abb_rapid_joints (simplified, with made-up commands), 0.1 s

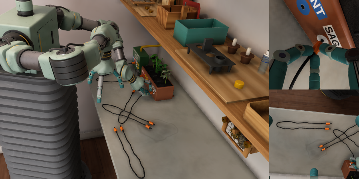R joints 107 35 -96 125 -109 103 146, 385 -123 1151, 0 0 -100, 0 100 0, 142, tips 0 -82 147, 71 41 147, -71 41 147. L joints 65 45 -111 97 34 -78 -43, 570 334 854, 66 30 -69, 63 29 72, 11, tips 0 19 146, 9 -5 145, -9 -4 145. Torso joints 489. Base. Camera 582 -1016 1765, -6 83 -56, 99 12 7
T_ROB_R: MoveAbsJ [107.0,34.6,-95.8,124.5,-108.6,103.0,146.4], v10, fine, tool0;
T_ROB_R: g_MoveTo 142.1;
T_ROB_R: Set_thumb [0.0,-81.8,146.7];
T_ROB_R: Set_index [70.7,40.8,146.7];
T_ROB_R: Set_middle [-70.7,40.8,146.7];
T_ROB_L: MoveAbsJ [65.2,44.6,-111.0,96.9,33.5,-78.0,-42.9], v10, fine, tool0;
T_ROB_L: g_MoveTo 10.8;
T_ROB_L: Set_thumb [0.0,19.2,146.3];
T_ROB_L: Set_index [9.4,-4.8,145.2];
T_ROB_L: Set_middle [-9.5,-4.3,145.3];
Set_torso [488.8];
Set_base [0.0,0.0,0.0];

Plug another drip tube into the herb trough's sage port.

T_ROB_R: MoveAbsJ [106.9,34.6,-95.9,124.3,-108.6,103.0,146.2], v10, fine, tool0;
T_ROB_L: MoveAbsJ [65.5,44.4,-110.9,95.4,32.4,-77.2,-43.4], v80, fine, tool0;
T_ROB_L: g_MoveTo 0.0;
T_ROB_L: Set_index [-0.2,-2.4,140.6];
T_ROB_L: Set_middle [-0.2,-2.5,140.5];
Set_base [0.2,0.1,0.0];
